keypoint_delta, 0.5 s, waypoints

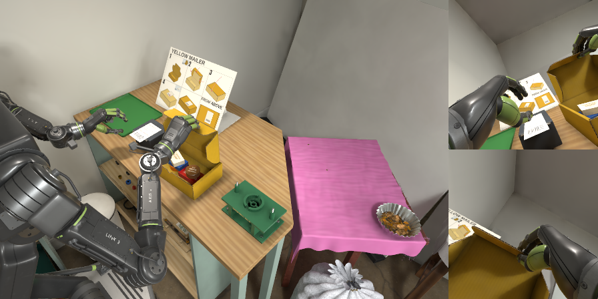R -122 640 851, 44 43 79, 28 -90 34, 0, tips 15 39 123, 22 53 125, 3 54 126, -13 54 122, -27 53 109. L -400 711 943, 76 55 34, -39 81 -44, 32, tips 15 -23 125, 23 -71 125, 6 -70 125, -10 -40 67, -21 -39 60. Base. Camera 883, 0 67 75, 100 0 0

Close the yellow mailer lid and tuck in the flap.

R501513503471574462513484513t500475501i499532498m502533498r500533498l499526501 L500500501503497501499504497t500500500i500500500m500500499l500500500
